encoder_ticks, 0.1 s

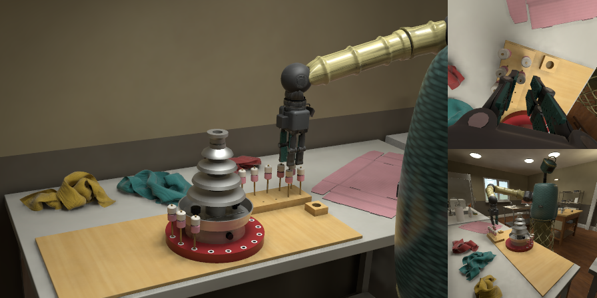R joints 123 67 46 118 96 73 -16, 622 -392 158, -1 0 -100, -87 49 1, 27. Torso joints 775. Base. Camera -53 1019 715, 51 -79 -33, -84 -55 3
3453,2814,2569,3389,3135,2881,1868,27,775,0,0,2048

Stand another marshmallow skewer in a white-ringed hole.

3443,2810,2565,3384,3130,2870,1864,27,775,0,0,2048
